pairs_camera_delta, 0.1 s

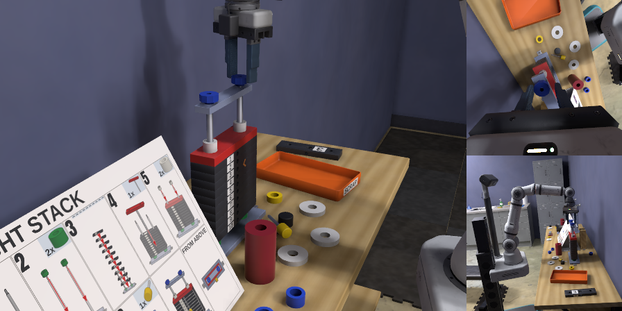R 16 -156 976, 0 92 40, 69 29 -67, 43. Camera 1378, 0 -92 -39

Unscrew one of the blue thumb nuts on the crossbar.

position x=+1 y=+0 z=+0 rotation rx=+0.0 ry=+28.2 rz=+11.8 grip=-1
